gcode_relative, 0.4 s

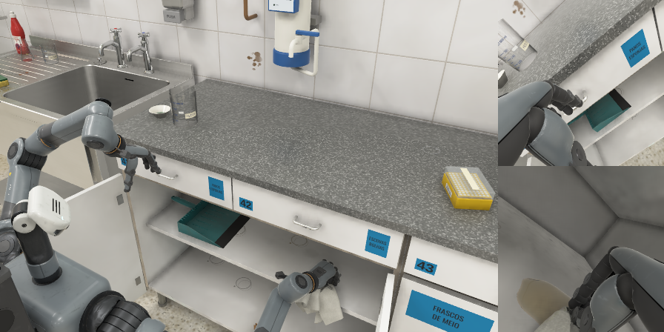R 688 -500 468, 49 -17 -86, 82 -25 52, 0, tips 15 30 122, 23 42 122, 6 43 122, -13 47 121. L 413 20 867, 0 0 -100, -100 0 0, 96, tips 17 13 122, 29 -106 123, 6 -107 125, -18 -107 121. Camera -313 -818 1544, 72 45 -52, 52 -85 -2

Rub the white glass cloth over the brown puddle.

T1 G91 G1 X43.6 Y61.8 Z-1.2
T2 G91 G1 X0.0 Y0.1 Z0.0
